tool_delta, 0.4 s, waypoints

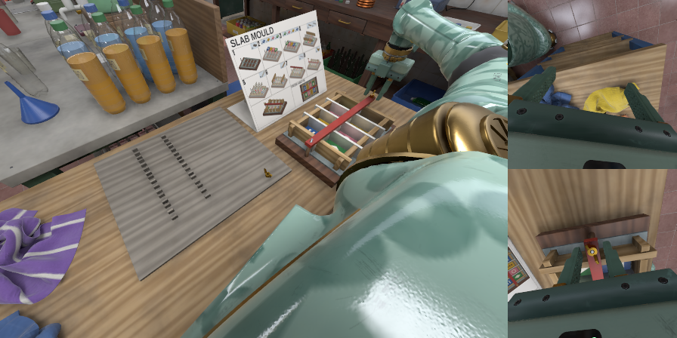R 419 381 602, 2 100 -1, 69 -2 -72, 34. L -474 298 -424, -1 100 1, -98 -1 -22, 110. Base. Head -48 54. Camera 1310, 0 81 59, 100 0 0

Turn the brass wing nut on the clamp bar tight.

R500500500500500389510 L500500501 B500500500
